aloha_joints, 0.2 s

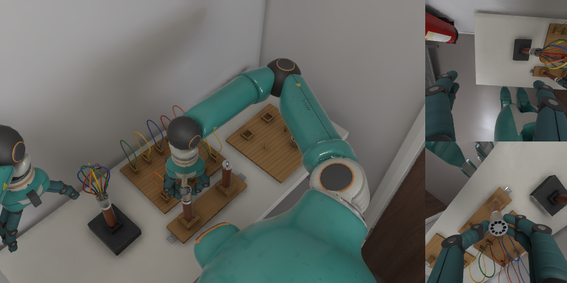R joints 88 54 -62 125 -88 95 -136, 350 -100 177, 1 1 -100, 69 73 2, 21, tips 0 -18 145, 12 20 146, -12 20 146. L joints 113 71 -71 103 -67 102 -31, 430 209 352, 2 1 -100, 0 -100 -1, 126, tips 0 75 145, 12 -74 147, -12 -74 147. Torso joints 472. Base. Camera -105 275 1155, 42 -43 -80, -72 -70 0
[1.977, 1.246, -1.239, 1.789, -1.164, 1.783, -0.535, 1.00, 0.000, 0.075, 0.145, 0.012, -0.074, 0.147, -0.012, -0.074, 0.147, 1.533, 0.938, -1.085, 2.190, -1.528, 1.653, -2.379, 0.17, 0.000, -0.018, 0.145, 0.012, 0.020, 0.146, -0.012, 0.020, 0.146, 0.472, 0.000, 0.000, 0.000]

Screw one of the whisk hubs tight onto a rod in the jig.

[1.977, 1.246, -1.239, 1.788, -1.165, 1.783, -0.536, 1.00, 0.000, 0.075, 0.145, 0.012, -0.074, 0.147, -0.012, -0.074, 0.147, 1.532, 0.933, -1.089, 2.184, -1.534, 1.651, -2.329, 0.05, 0.000, -0.002, 0.139, 0.012, 0.009, 0.142, -0.012, 0.008, 0.142, 0.472, 0.000, 0.000, 0.000]
